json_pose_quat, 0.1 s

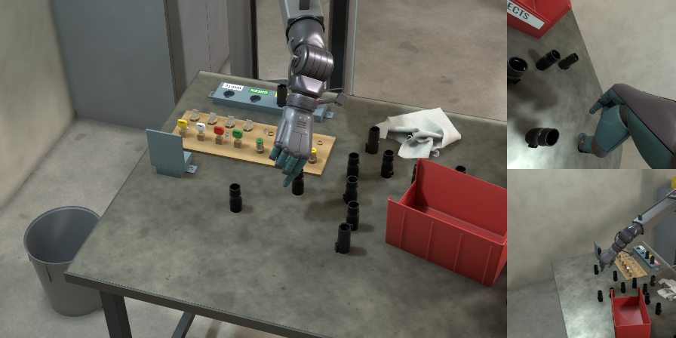R 875 290 92, 13 -35 -93, 94 34 0, 22, tips 15 19 122, 15 76 123, 6 36 87, -9 31 78, -18 32 70. Base. Camera 2071 643 1192, -71 -25 -66, -31 95 -3
{"arm": {"position": [0.875, 0.290, 0.092], "rotation": [0.155, 0.563, 0.804, -0.107], "gripper": 0.022, "thumb": [0.015, 0.019, 0.122], "index": [0.015, 0.076, 0.123], "middle": [0.006, 0.036, 0.087], "ring": [-0.009, 0.031, 0.078], "little": [-0.018, 0.032, 0.070]}, "base": [0.000, 0.000, 0.000]}

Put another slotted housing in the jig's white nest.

{"arm": {"position": [0.876, 0.291, 0.091], "rotation": [0.156, 0.563, 0.804, -0.109], "index": [0.015, 0.075, 0.123], "middle": [0.006, 0.037, 0.086], "ring": [-0.009, 0.030, 0.077], "little": [-0.018, 0.033, 0.070]}, "base": [0.023, 0.040, 0.000]}
